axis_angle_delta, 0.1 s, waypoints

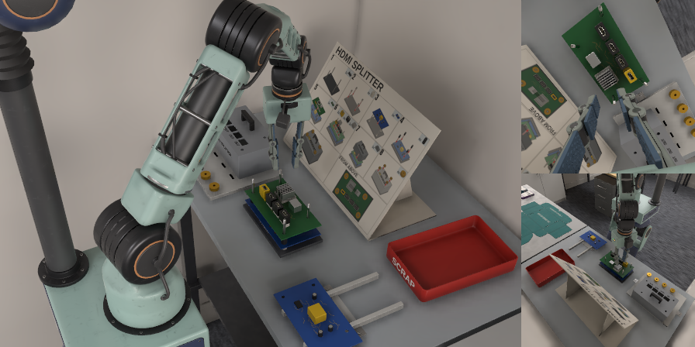R 452 283 1004, 1 1 -100, -95 32 0, 32. Base. Camera -137 -770 1970, 34 69 -64, 89 -45 0

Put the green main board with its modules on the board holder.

position: -0.4 -4.4 -0.6; rotation: -0.03 0.02 1.00 13.8
base: 0.0 0.0 0.0
